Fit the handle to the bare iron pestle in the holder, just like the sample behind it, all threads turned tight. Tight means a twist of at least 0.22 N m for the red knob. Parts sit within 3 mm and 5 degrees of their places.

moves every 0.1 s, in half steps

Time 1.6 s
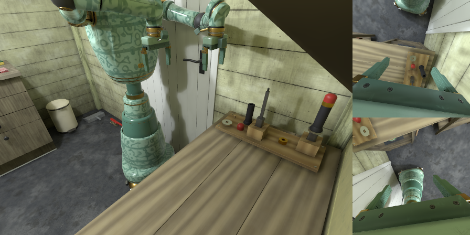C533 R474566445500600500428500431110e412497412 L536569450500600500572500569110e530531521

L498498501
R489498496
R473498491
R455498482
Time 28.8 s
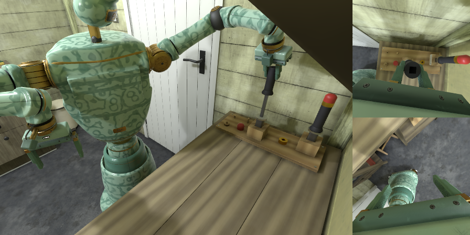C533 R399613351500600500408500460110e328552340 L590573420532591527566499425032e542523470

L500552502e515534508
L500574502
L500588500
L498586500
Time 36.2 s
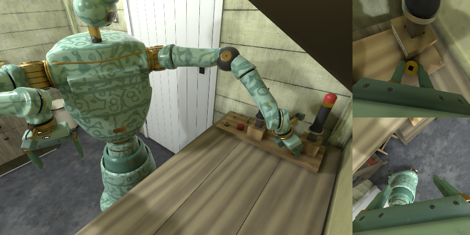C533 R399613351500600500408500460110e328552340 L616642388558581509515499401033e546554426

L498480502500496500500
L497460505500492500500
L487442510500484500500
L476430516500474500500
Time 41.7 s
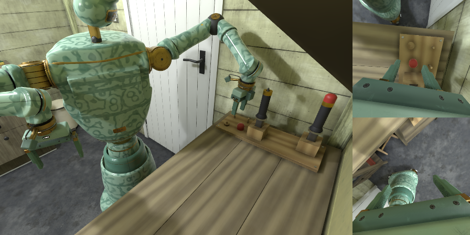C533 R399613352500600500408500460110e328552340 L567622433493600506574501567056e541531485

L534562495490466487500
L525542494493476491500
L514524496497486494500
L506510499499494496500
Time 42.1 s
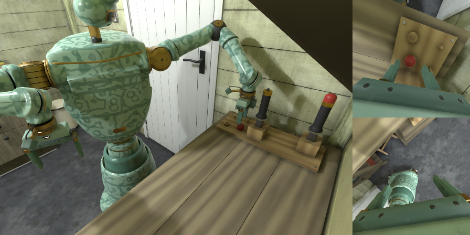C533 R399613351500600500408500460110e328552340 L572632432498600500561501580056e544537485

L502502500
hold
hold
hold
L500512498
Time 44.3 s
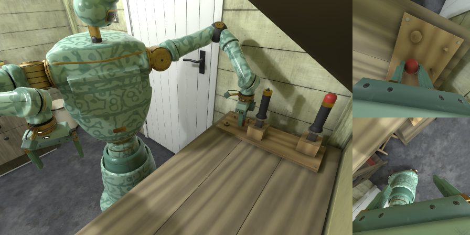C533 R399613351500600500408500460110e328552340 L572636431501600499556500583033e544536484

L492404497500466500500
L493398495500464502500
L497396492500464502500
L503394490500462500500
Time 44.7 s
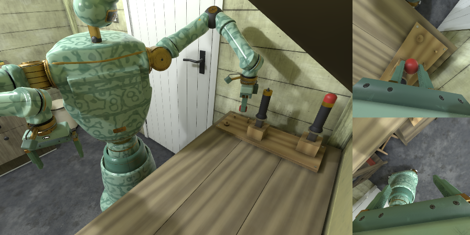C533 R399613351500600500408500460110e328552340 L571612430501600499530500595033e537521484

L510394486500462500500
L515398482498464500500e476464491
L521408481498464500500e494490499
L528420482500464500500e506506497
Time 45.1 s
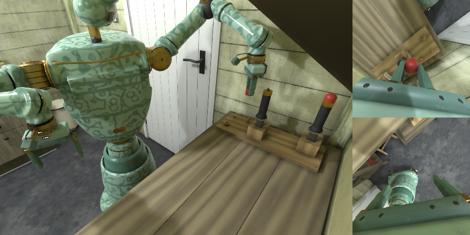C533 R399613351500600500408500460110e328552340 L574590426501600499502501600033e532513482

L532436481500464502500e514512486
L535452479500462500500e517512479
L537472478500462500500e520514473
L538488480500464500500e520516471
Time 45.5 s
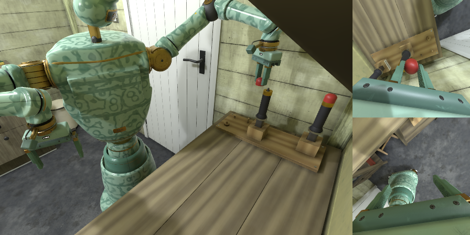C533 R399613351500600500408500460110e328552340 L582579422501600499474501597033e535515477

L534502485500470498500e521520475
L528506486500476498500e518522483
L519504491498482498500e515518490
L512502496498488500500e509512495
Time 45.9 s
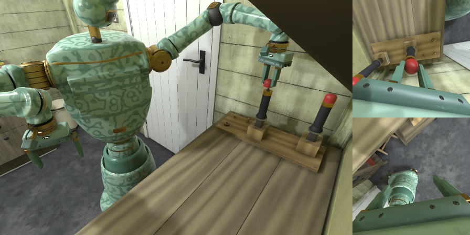C533 R399613351500600500408500460110e328552340 L588580419501600499456501590033e539519473

L506500497
hold
hold
L498498502
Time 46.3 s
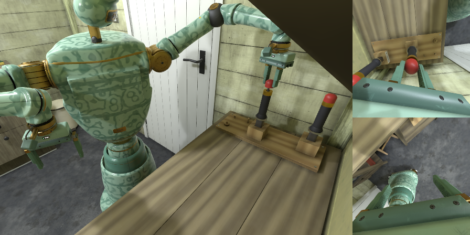C533 R399613351500600500408500460110e328552340 L589580418501600499454501589033e540520472

hold
hold
hold
L500502502
L501506504502500500500
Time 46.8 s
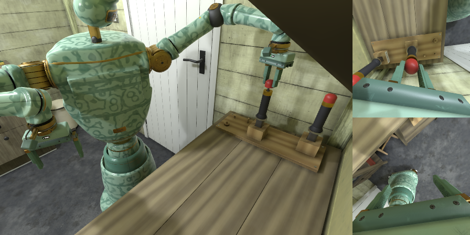C533 R399613351500600500408500460110e328552340 L589580419501600499454501589033e540520473

L501508504502500502500
L500510502
L500510502
L498510502
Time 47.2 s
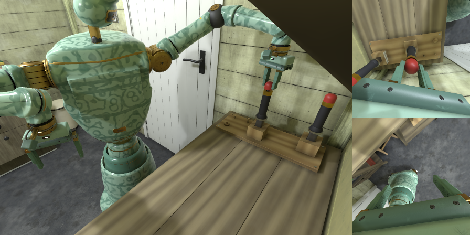C533 R399613351500600500408500460110e328552340 L589583419500600500454500589033e540521472

L498510500
L500510500
L500498500
L500498502
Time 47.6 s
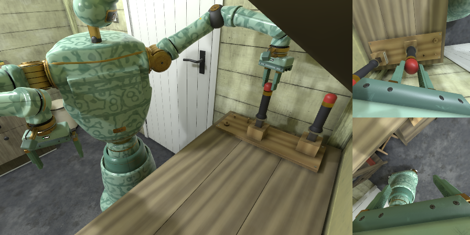C533 R399613351500600500408500460110e328552340 L589584419500600500454500589033e540521472

hold
hold
hold
hold
L500500500500524500500
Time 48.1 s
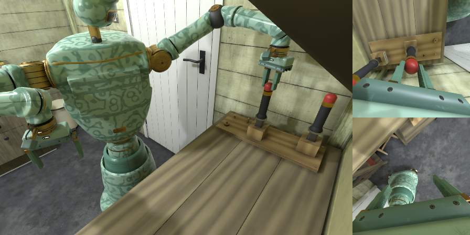C533 R399613351500600500408500460110e328552340 L589584419500600500454500589033e540521473

L500500500500552500500
L500500500500582500500
L500500500500606500500
L498500500500618500500
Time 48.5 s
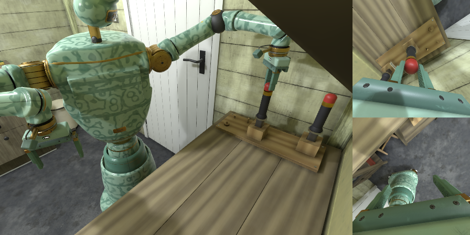C533 R399613351500600500408500460110e328552340 L589584419500600500511500599033e543527475

L498500500500618502500
L500500500500616502500
L500502500500618500500
L498502500500618500500e513542504
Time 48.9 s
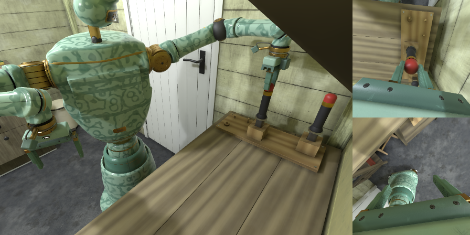C533 R399613351500600500408500460110e328552340 L589584419500600500577500564033e546536477

L498502500500618500500
L500502500500618502500
L498502500500618502500
L498502500500618500500
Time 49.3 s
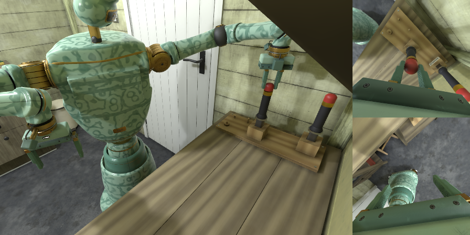C533 R399613351500600500408500460110e328552340 L589584419500600500595500469033e548542477

L498502500500618500500
L498502500500618502500
L498502500500618502500
L498502500500618500500
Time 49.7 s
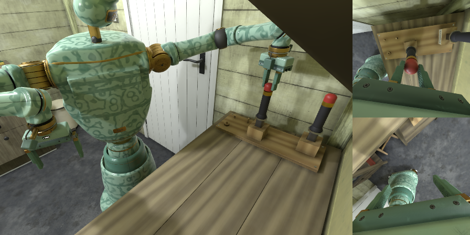C533 R399613351500600500408500460110e328552340 L589584419500600500536500407033e548545477

L498502500500618500500
L500502502502618500500
L500502502502618502500e503514495
L500502500500618502500
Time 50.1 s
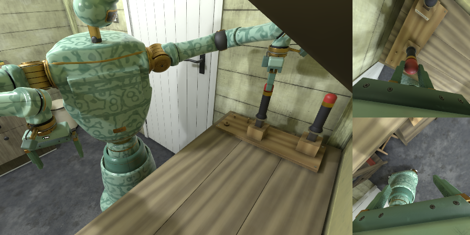C533 R399613351500600500408500460110e328552340 L589584419500600500460500408033e549547476

L500502500500614500500
L498502500500594500500
L500502500500564500512
L500502500500512500500
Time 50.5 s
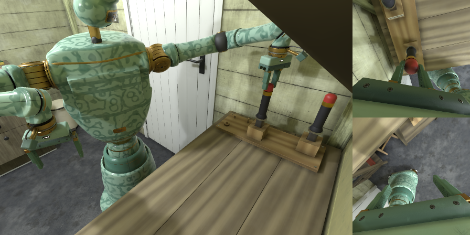C533 R399613352500600500408500460110e328552340 L589584419500600500406500465043e549548476

L500500500500460500500
L498498500500418500500
L498498500500394500500
L500500502500382498500
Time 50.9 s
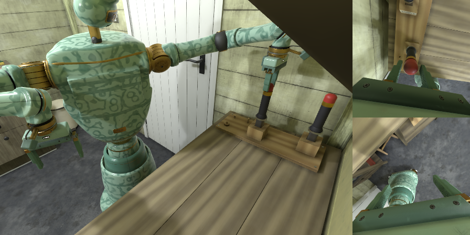C533 R399613351500600500408500460110e328552340 L589584419500600500436500423045e549547476

L500498502500380498500e500500502
L498498500500380500500
L498500502500380500500
L500498502500382500500
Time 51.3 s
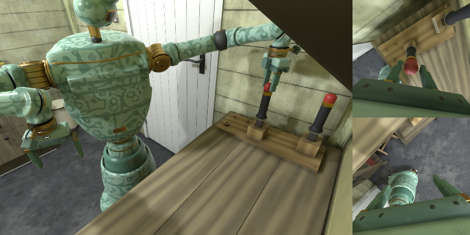C533 R399613351500600500408500460110e328552340 L589584419500600500522500402045e549546477

L500498500500382500500
L500498500500382500500
L500500502500380500500e498490500
L498498502500382500500
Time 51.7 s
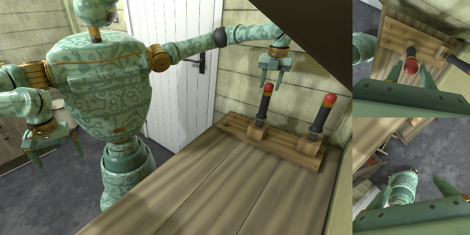C533 R399613351500600500408500460110e328552340 L589584419500600500589500455045e548543477

L498498500500380500500
L500498500500380500500
L500498502500382500500e494480501
L500498502500382500500
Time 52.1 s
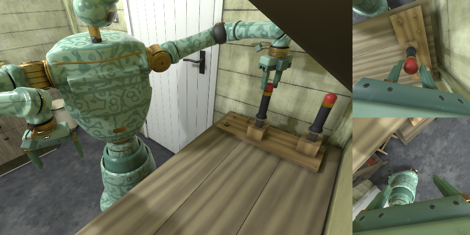C533 R399613351500600500408500460110e328552340 L589584419500600500595500532045e547538477

L498500500500382500500
L498498500500382500500
L498498500500382500500e487460492
L500498502500382498500
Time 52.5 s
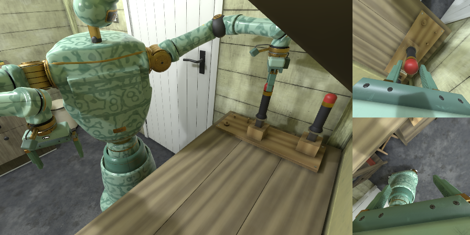C533 R399613351500600500408500460110e328552340 L589584419500600500524500597045e544530476

L500500502500382500500
L500498500500382500500
L500498500500380500500e488472486
L500498500500382498500
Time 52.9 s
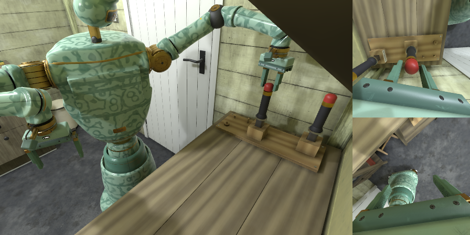C533 R399613351500600500408500460110e328552340 L589584419500600500438500579045e540521472

L500500502500386498500
L498498500500406500500e485470480
L498498500500432500500
L500498502500464500500
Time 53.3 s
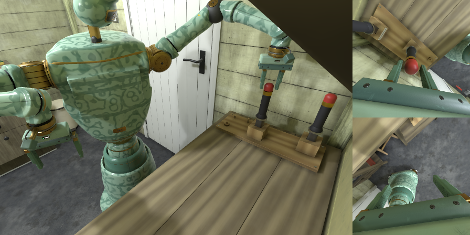C533 R399613351500600500408500460110e328552340 L589584419500600500402500520045e537515468

hold
hold
L500500500500526500477
L500500500500554500500
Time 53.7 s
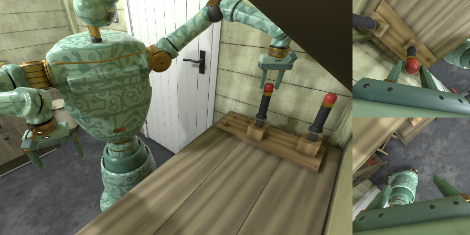C533 R399613351500600500408500460110e328552340 L589584419500600501403500522039e538515468

L500500500498582500500
L498500500498604500500
L498500502500614500500
L500500502500616500500
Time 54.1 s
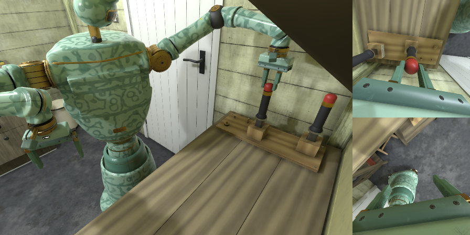C533 R399613351500600500408500460110e328552340 L589584419500600500441500581033e541523473

L500500500500618500500
L498500500500616502500
L498500500500616502500e517548508
L498500500500618500500
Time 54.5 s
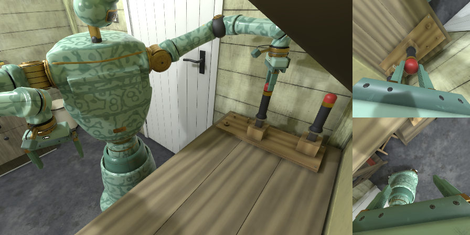C533 R399613351500600500408500460110e328552340 L589584419500600500526500597033e545533476

L500500502500616500500
L500500500500616500500
L500500500500616500500
L498500500500616500500
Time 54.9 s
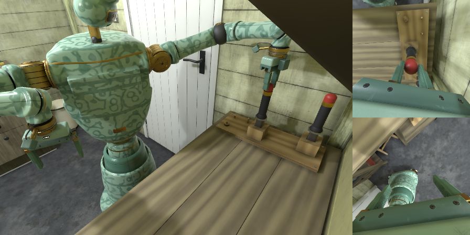C533 R399613351500600500408500460110e328552340 L589584419500600500585500552033e547540477

L498500500500616500500
L498500500500616500500
L500500500500616500500
L500500500500618500500
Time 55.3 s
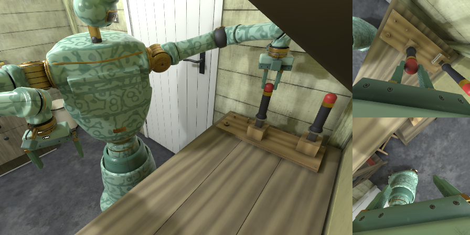C533 R399613351500600500408500460110e328552340 L589584419500600500590500457033e548543477

L500500500500616500500e504520499
L498500500500618500500
L498500502500616500500
L500500500500616500500
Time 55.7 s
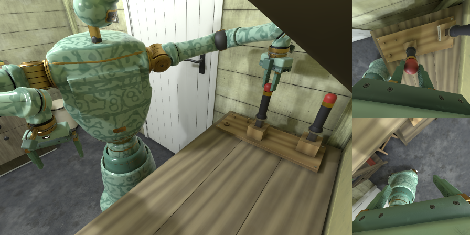C533 R399613351500600500408500460110e328552340 L589584419500600500526499403033e549546477

L500500500502618500500
L500500500502616500500
L500500502500616500500
L500500502500612500500
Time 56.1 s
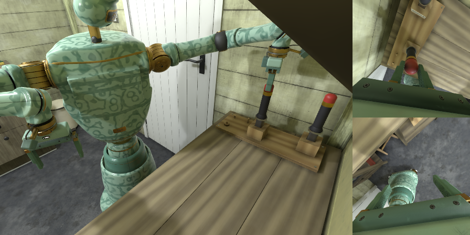C533 R399613351500600500408500460110e328552340 L589584419500600500442500419033e549547476

L500500500500592500500
L500500500502564500512
L498500500502512500500
L500500500500460500500
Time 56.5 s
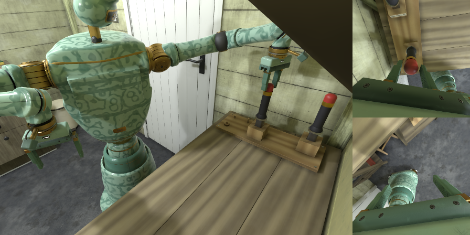C533 R399613351500600500408500460110e328552340 L589584419500600501413500451045e549547476

L500500502500418500500e500506502
L498498502500394498500
L500500502500384498500
L500498500500380498500
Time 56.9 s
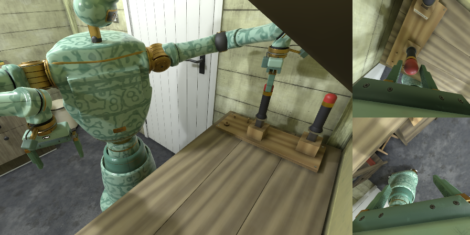C533 R399613351500600500408500460110e328552340 L589584419500600500467500406045e549548476

L498498500500380500500
L498498500500382500500
L500498502500382500500
L500498502500382500500e498492500
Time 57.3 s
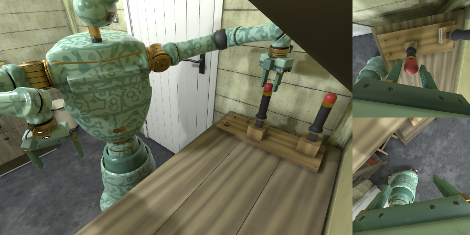C533 R399613351500600500408500460110e328552340 L589584419500600500553500415045e548545477

L500498500500380498500
L500500500500380498500
L498498502500382500500e498488500
L498498502500382500500
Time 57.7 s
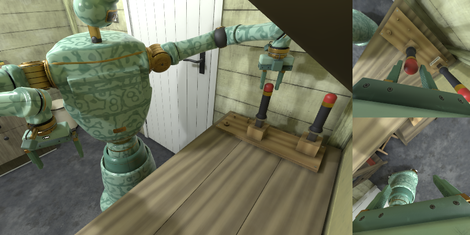C533 R399613351500600500408500460110e328552340 L589584419500600500599500489045e548543477

L500500502500380500500
L500498500500382500500
L498498500500380500500e494478499
L498498502500380498500
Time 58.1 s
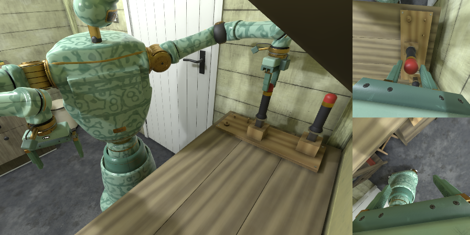C533 R399613351500600500408500460110e328552340 L589584419500600500571500571045e546538477

L500500502500382498500
L500498500500382500500
L498498500498382500500e487462494
L500498500500382498500
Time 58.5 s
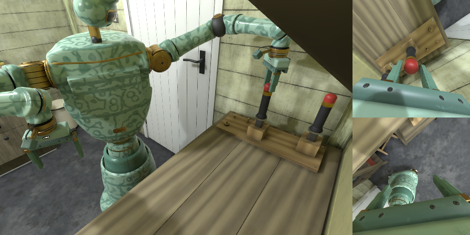C533 R399613351500600500408500460110e328552340 L589584419500600500489500599045e544530476

L500498502500382500500
L500498502500382500500
L500498500500380498500e481460481
L498498500500386498500
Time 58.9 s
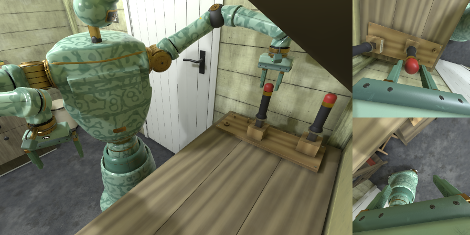C533 R399613351500600500408500460110e328552340 L589584419500600501415500553045e540520471

L498500500498408500500
L500498500498432500500
L500498502500464500500
hold
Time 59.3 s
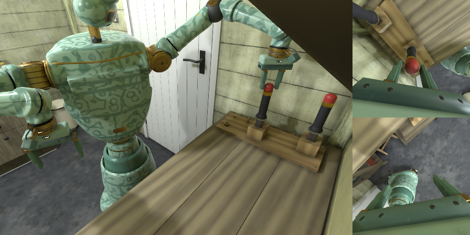C533 R399613351500600500408500460110e328552340 L589584419500600500400500503045e537515467

hold
L498500500500526500477
L498500500500554500500
L500500500500584500500
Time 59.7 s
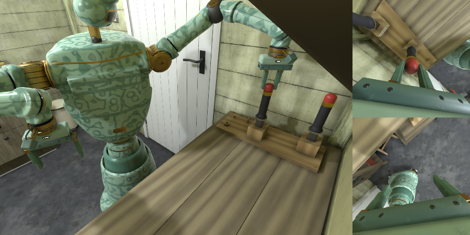C533 R399613351500600500408500460110e328552340 L589584419500600500402500522034e538516469

L500500500500606500500
L500500500500616500500
L498500500500620502500
L498500502500620502500
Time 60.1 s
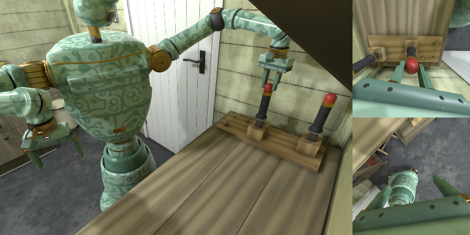C533 R399613351500600500408500460110e328552340 L589584419500600500451500587034e542525474

L498500502500620502500
L498500500500620502500
L498500500500618502500e515548508
L498500500500618500500
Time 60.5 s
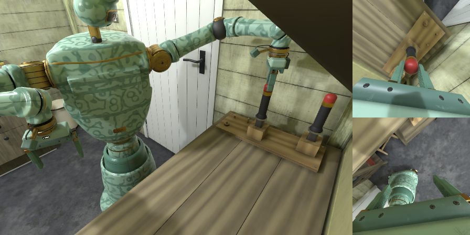C533 R399613351500600500408500460110e328552340 L589584419500600500538500592034e546535477

L500500502500618500500
L498500500500618502500
L498500500500618502500
L498500500500620500500
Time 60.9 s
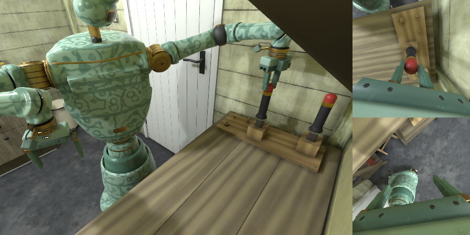C533 R399613351500600500408500460110e328552340 L589584419500600500596500529034e547541477

L498500500500620500500
L500500500500618502500
L500500500500618502500
L498500502500620502500
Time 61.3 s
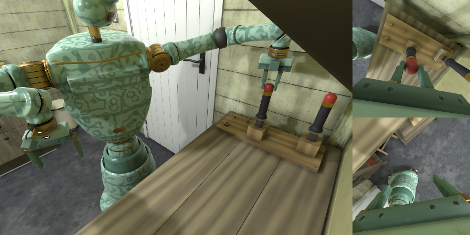C533 R399613351500600500408500460110e328552340 L589584419500600500582500443034e548544477

L498500502500620502500e504520499
L500500500500620502500
L500500500500618500500
L500500500500618500500
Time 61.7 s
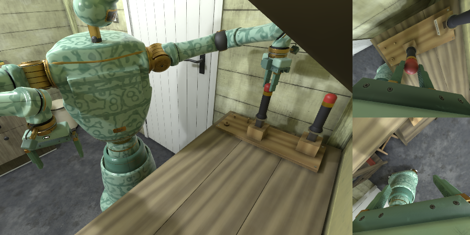C533 R399613352500600500408500460110e328552340 L589584419500600500507500400034e549547476

L500500500500618500500
L500500500500618500500
L500500500500614500500
L500500500500594500500
